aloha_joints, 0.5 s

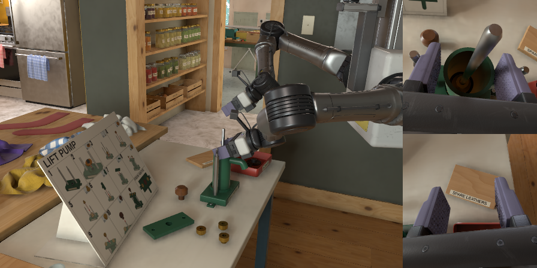R joints 112 40 -126 134 39 -86 -59, 494 -213 213, 75 -25 -62, -32 -95 0, 57. L joints 96 30 -123 125 6 -68 -69, 517 59 151, 84 -29 -45, -33 -94 0, 66. Torso joints 302. Base. Camera 534 1226 617, 4 -94 -33, -100 -5 3
[1.670, 0.518, -2.148, 2.183, 0.102, -1.193, -1.206, 0.70, 1.960, 0.706, -2.201, 2.336, 0.681, -1.503, -1.025, 0.61, 0.302, 0.000, 0.000, 0.000]

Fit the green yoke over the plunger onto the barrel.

[1.688, 0.547, -2.148, 2.265, 0.108, -1.242, -1.210, 0.70, 1.960, 0.705, -2.201, 2.337, 0.682, -1.504, -1.024, 0.61, 0.301, 0.000, 0.000, 0.000]
